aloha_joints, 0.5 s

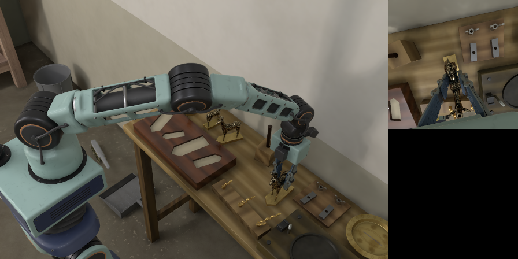R joints 51 69 29 62 -33 57 -18, 546 -381 80, 0 0 -100, -3 -100 0, 28. Torso joints 451. Base. Camera -243 -759 1081, 52 50 -69, 69 -72 0
[0.882, 1.203, 0.506, 1.075, -0.577, 0.995, -0.314, 0.20, 0.451, 0.000, 0.000, 0.000]

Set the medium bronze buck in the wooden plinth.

[0.884, 1.181, 0.507, 1.101, -0.574, 0.992, -0.305, 0.00, 0.451, 0.000, 0.000, 0.000]
